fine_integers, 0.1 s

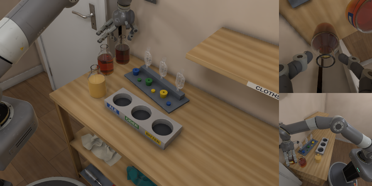R 808 -153 157, 17 12 -98, -49 87 3, 57, tips 0 -41 176, 30 124 157, 0 39 178, -30 124 157. Base. Camera -238 -528 754, 72 18 -67, 27 -96 3
80754,-15297,15673,-7490,28481,1161,5723,0,-4106,17580,3034,12449,15687,0,3947,17789,-3034,12416,15719,0,0,0

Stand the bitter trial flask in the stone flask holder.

80761,-15302,15676,-7487,28485,1159,5808,0,-4132,17617,3034,12534,15712,0,3987,17795,-3034,12474,15775,-11,0,0
